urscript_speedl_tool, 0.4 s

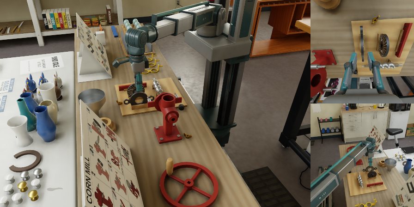R -82 647 1061, 0 100 0, -24 0 97, 30. Base. Camera 771, 0 58 82, 100 1 0

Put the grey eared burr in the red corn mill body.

speedl(in_tool([0.001, 0.002, 0.077, 0.02, -0.02, 0.00]), a=5)
rq_move(176)
set_base([0.000, 0.000, 0.000])
